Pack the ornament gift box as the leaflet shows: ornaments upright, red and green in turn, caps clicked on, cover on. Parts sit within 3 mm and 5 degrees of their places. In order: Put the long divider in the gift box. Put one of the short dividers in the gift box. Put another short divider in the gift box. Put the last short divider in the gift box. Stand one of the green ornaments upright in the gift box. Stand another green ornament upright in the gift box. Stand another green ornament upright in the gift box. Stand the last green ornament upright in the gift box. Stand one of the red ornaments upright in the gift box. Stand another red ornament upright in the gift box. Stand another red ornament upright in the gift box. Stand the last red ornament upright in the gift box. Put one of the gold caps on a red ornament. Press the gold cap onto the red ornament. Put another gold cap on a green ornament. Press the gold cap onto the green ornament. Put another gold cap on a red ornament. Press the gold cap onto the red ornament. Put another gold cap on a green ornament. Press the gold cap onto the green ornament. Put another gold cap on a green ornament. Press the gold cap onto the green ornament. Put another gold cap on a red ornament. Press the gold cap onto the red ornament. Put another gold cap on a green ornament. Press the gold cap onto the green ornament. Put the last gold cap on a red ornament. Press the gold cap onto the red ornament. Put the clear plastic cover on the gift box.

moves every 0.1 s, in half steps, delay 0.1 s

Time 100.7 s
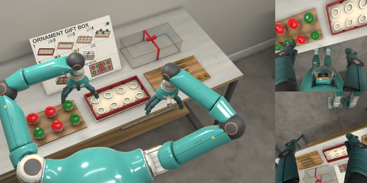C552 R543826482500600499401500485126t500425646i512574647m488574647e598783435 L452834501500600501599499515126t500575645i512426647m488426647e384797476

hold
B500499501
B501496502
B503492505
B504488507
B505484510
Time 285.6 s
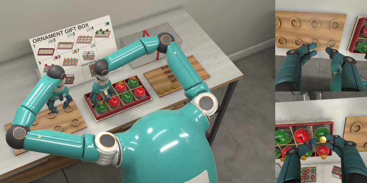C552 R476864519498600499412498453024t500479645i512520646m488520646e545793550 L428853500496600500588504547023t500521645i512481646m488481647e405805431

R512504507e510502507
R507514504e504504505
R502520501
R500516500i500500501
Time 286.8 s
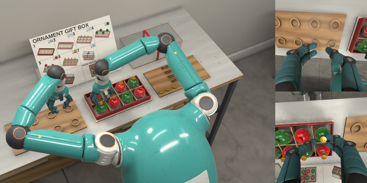C552 R474866519498600499412498453024t500479645i512520647m488521647e542795550 L428854500496600500588504547023t500521645i512481646m488481647e405805431

R500510500i500494500m500494500
Rt500504501i500495500m500495500
Rt500504500i500495500m500495500
R500498500t500499501i500497500m500497500
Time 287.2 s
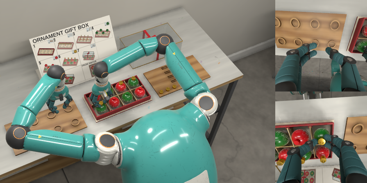C552 R474868519498600499412498453015t500483645i512515647m488515647e542796550 L428854500496600500588504547023t500521645i512481646m488481647e405805431

R500496500t500503499i500497499m500497499
R500492500t500507497i500495498m500495498
R500488500t500511495i500493497m500493497
R500490500
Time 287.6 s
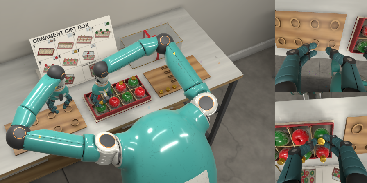C552 R474867518498600499412498453012t500483646i512513647m488513647e542795550 L428854500496600500588504547023t500521645i512481646m488481647e405805431

Rt500510496i500492497m500492497
hold
hold
R498508499
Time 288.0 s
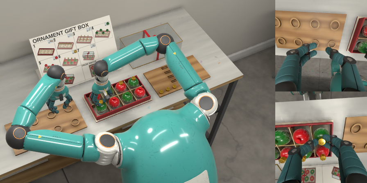C552 R474866519498600499412498453011t500485645i512512647m488513647e543795550 L428854500496600500588504547023t500521645i512481646m488481647e405805431

R498516499
R498514499
R498508499t500507498i500494498m500494498
Rt500502499i500498499m500498499e499494497
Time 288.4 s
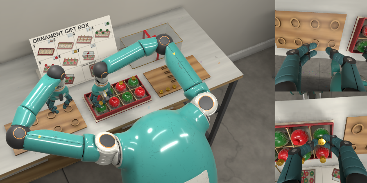C552 R474869518498600499412498453011t500485645i512512647m488513647e542797550 L428854500496600500588504547023t500521645i512481646m488481647e405805431

R500502500t500499500i500501500m500501500
Rt500498500i500502500m500502500
Rt500497500i500504500m500503500
Rt500496500i500505500m500505500
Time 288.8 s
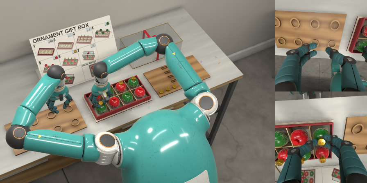C552 R474869518498600499412498453015t500482645i512514647m488515647e542796549 L428854500496600500588504547023t500521645i512481646m488481647e405805431

Rt500495500i500507500m500507500
Rt500498500i500505500m500505500
Ri500503500
hold
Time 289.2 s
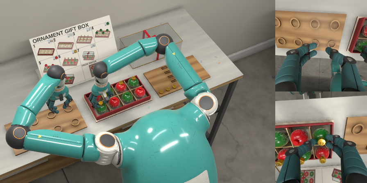C552 R474869518498600499412498453025t500478645i512521647m488521647e542796549 L428854500496600500588504547023t500521645i512481646m488481647e405805431

R500496500
R500482500
R504466502500502500500t500499501i500499500m500499500
R520458509500512500500t500503499i500497499m500496499
R539460516500524500500t500499500i500499500m500499500
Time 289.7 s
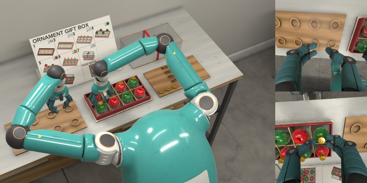C552 R474865518498600499411498453025t500479645i512521647m488521647e543794549 L428854500496600500588504547023t500521645i512481646m488481647e405805431

R561472526500532500500t500501500i500499500m500499500e560468519
R575486533500536500500
R580496536498536499500
R581500535499536497500
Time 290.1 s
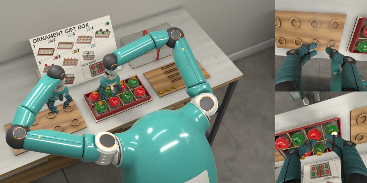C552 R486859524498600500403498474023t500479645i512519647m488519647e555788553 L428854500496600500588503547023t500521645i512481646m488481647e405805431

R581506535499538497500e581488518
R580508536501538498500e581490514
R580508536500536500500e585496511
R581510535500536500500e584502509
